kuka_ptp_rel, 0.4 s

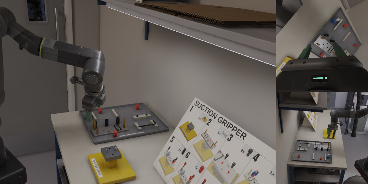R joints 43 22 80 25 81 16, 411 -277 125, 25 33 -91, 84 39 38, 76. Torso joints 333. Base. Camera -212 -1095 644, 68 63 -38, 69 -72 6

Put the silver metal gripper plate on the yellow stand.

PTP_REL {A1 -11.43, A2 2.92, A3 -2.95, A4 -17.43, A5 -2.43, A6 -14.66}
